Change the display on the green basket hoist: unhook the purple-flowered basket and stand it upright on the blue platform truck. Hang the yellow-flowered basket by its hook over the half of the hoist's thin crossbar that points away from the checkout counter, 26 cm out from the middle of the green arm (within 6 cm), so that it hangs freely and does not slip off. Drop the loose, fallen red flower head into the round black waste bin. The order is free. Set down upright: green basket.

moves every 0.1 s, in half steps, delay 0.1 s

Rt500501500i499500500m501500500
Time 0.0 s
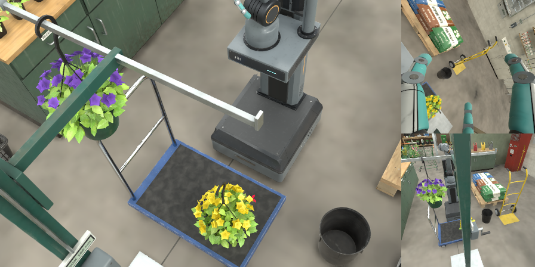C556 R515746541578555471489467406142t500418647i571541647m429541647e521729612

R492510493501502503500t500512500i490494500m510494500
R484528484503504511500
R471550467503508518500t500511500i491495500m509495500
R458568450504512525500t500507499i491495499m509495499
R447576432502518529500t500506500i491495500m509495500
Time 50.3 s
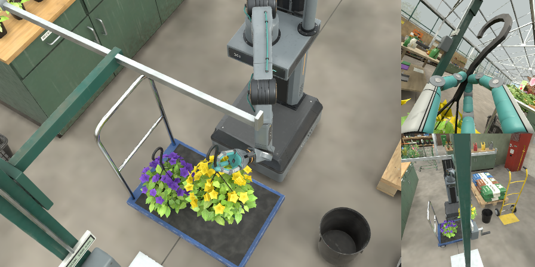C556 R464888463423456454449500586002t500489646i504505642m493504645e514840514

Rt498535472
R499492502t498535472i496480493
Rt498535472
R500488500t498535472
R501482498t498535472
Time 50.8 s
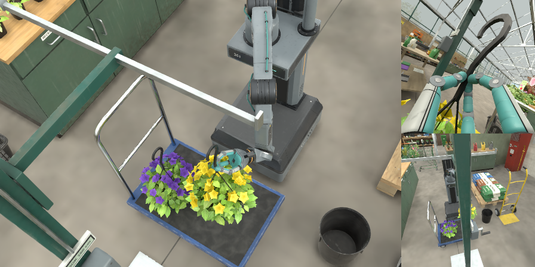C556 R464888463423456454449500586002t500489646i504505642m493504645e514840514

R503472495t498535471
R504462493t498535471
R507450488t498535471
R507438483t498535471
R509428480498498499500t498535472
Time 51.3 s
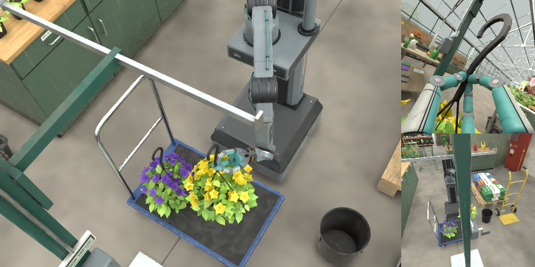C556 R466882461423456454449500586002t500489646i504505642m493504645e515834513

R511416477t498535472
R513404473t498535471
R515394470t498535471
R517384466500498500500t498535471
R520374463t498535471
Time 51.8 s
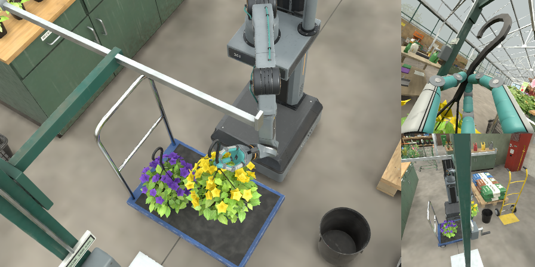C556 R469865455423456454448500586002t500489646i504505642m493504645e518817513

R523366460t498535471
R523360460498498499500t498535471
R521358461t498535472
R520358463498496499500t498535472
R520360463t498535471
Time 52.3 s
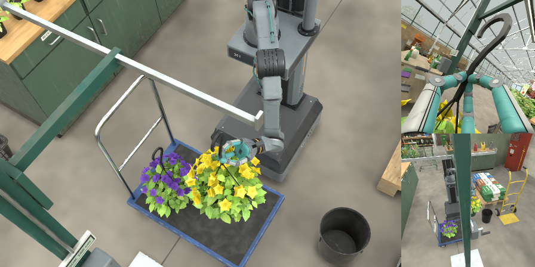C556 R473838446424456453447500585002t500489646i504505642m493504645e521795516

R520358465t498535471
R518356469t498535471
R516356472499498502500t498535472
R514356476t498535472
R512356479t498535472
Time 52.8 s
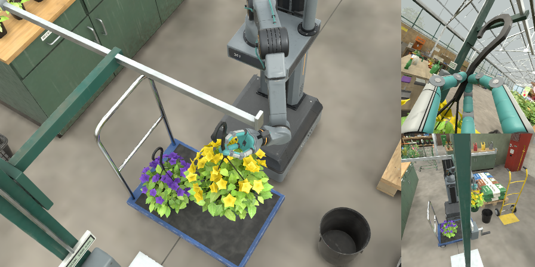C556 R478810438424456452446500584002t500489646i504505642m493504645e523778523

R510354483498498499500t498535471
R508352486t498535471
R506352490t498535472
R504350493500498500500t498535472
R502352497t498535472
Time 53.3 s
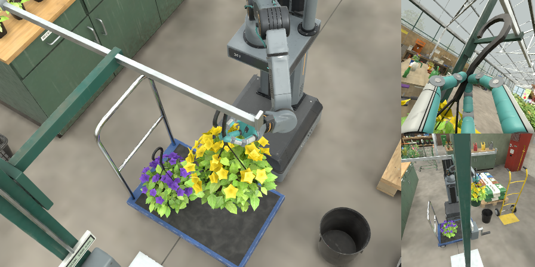C556 R480781434425456451445501584002t500489646i504505642m493504645e524764532

R502350501t498535472
R501354503t498535472
R501360503t498535472
R498372503t498535472
R498384503t498535472
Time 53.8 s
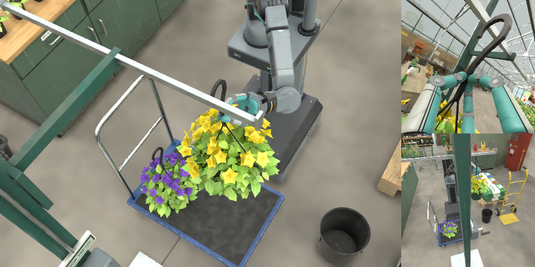C556 R480752433425456451445500584002t500489646i504505642m493504645e524754540

R499396506t498535472
R499408506t498535471i496479492
R499420506t498535472
R500432504t498535472
R498444503t498535472
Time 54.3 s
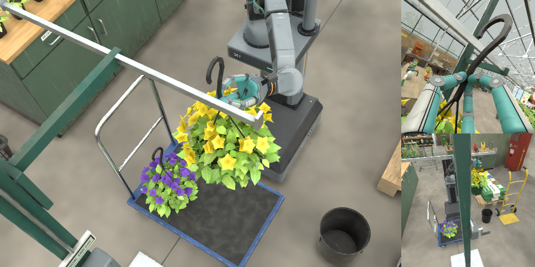C556 R480733433425456451445500584002t500489646i504505642m493504645e523751543

R497454505t498535472
R497466505t498535472
R499478506t498535472
Rt498535472
Rt498535472
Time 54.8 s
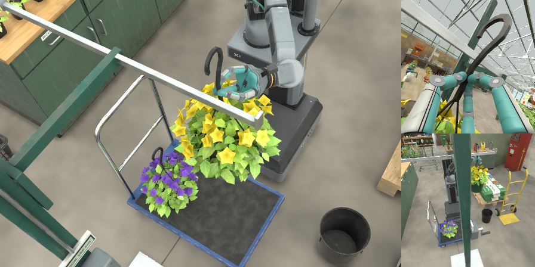C556 R480727433425456451445500584002t500489646i504505642m493504645e523751543

Rt498535472
Rt498535472
Rt498535472
Rt498535472
Rt498535472
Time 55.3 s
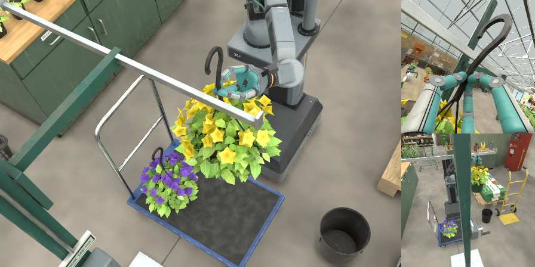C556 R481727433425456450445500583002t500489646i504505642m493504645e523751543

Rt498535472
Rt498535472
Rt498535472
R499490506t498535472
R497490510t498535472
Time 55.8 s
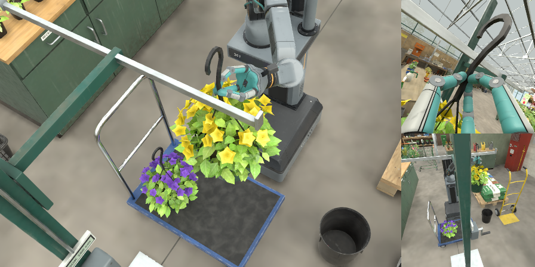C556 R480727433425456450445500583002t500489646i504505642m493504645e523751543

Rt498535472
Rt498535472m525474471
Rt498535472
Rt498535472
Rt498535472
